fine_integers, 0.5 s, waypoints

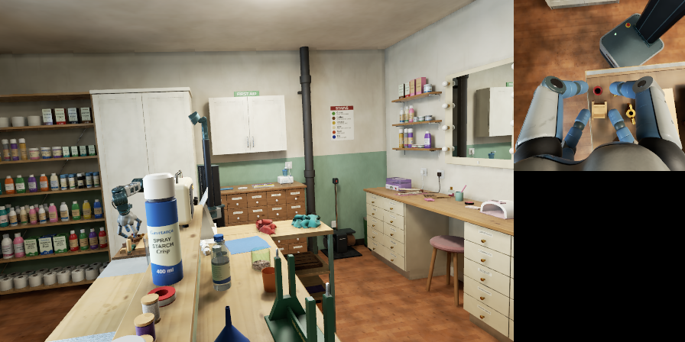R 538 200 47, -26 -35 -90, -19 93 -31, 57, tips 0 -39 157, 37 0 157, 0 37 157, -37 0 157. Base. Camera 1068 2082 564, -64 -76 -10, -76 65 -6
53832,19985,4725,2090,-27979,4929,5696,0,-3891,15738,3705,0,15653,0,3705,15653,-3705,0,15654,0,0,0

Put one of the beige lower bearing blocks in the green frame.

53848,20010,3873,2088,-27987,4915,5743,0,-3844,15798,3826,0,15746,0,3702,15802,-3702,0,15803,15,0,2
